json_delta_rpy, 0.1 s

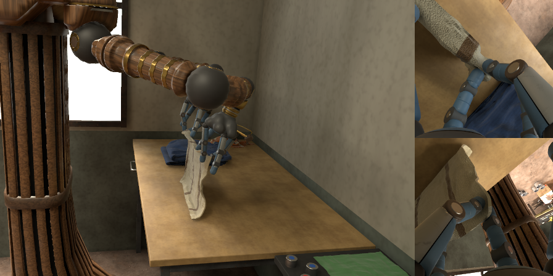R 476 -217 1046, -40 4 -92, -92 -1 40, 0, tips 0 -11 182, 116 0 177, 0 7 183, -116 0 177. L 489 196 1052, -41 -4 -91, -91 1 41, 2, tips 0 10 180, 116 0 177, 2 -11 179, -115 0 177. Base. Camera 133 -1509 1484, 25 93 -26, 97 -24 7

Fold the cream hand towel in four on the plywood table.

{"right": {"position": {"x": 5.4, "y": 0.0, "z": -4.8}, "rotation": {"roll": 0.2, "pitch": 0.4, "yaw": 0.0}}, "left": {"position": {"x": 5.5, "y": 0.0, "z": -5.3}, "rotation": {"roll": -0.1, "pitch": 0.4, "yaw": 0.0}, "grip": 0.00}}
